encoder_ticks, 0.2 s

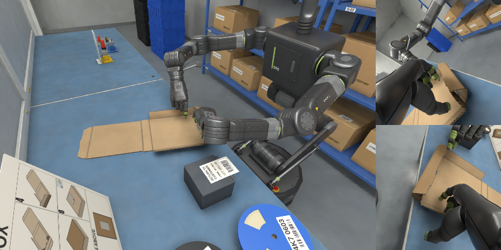R joints 91 29 -77 73 -83 75 154, 579 -96 830, -17 -13 -98, 34 92 -18, 55, tips 15 -1 124, 15 94 125, 6 43 74, -10 40 66, -22 40 59. L joints 80 16 -36 40 104 -105 -97, 596 102 872, -3 -46 -89, 47 78 -42, 42, tips 15 -8 125, 15 -86 125, 6 -43 74, -10 -40 66, -21 -39 59. Torso joints 180. Base. Camera 949 631 1386, -37 -69 -62, -89 46 2
3083,2374,1174,2878,1104,2899,3802,55,15,-1,124,15,94,125,6,43,74,-10,40,66,-22,40,59,2957,2227,1644,2504,3233,853,947,42,15,-8,125,15,-86,125,6,-43,74,-10,-40,66,-21,-39,59,180,0,0,2048

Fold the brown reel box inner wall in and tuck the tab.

3068,2368,1188,2872,1112,2871,3791,46,15,6,125,15,88,126,6,43,73,-10,41,65,-21,40,59,2938,2261,1618,2588,3234,917,1037,48,15,-4,124,15,-90,125,6,-44,74,-10,-41,65,-21,-39,59,180,0,0,2048
